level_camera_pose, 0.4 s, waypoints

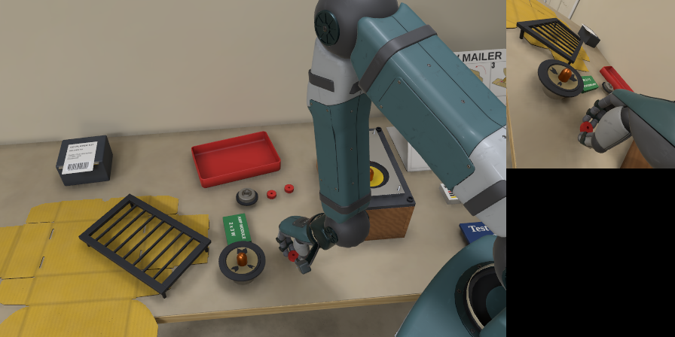R 63 802 563, 0 100 0, -57 0 82, 16, tips 15 32 124, 24 63 125, 6 63 125. Base. Camera 839, -2 69 72, 100 3 0
R516701391500600500443500582016t500500500i500500500m500500500 B500500500

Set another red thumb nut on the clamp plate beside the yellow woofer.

R518672393500600500446500584001t501509498i500497499m500495498
